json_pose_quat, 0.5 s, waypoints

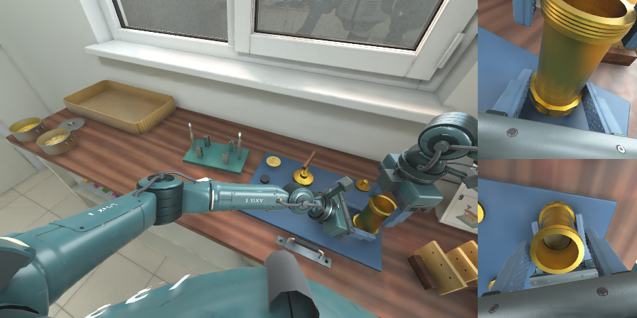R 417 -263 109, 0 0 -100, -99 -13 0, 64. L 417 -257 29, 7 -91 -42, -100 -8 0, 60. Base. Camera 110 15 515, 70 13 -70, 18 -98 0
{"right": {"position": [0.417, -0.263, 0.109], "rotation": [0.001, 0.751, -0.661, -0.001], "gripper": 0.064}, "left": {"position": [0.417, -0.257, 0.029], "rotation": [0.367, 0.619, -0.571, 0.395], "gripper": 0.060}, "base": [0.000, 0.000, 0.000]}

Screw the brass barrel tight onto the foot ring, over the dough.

{"right": {"rotation": [0.000, 0.952, -0.308, -0.001], "gripper": 0.046}, "left": {"rotation": [0.364, 0.618, -0.573, 0.396], "gripper": 0.051}}
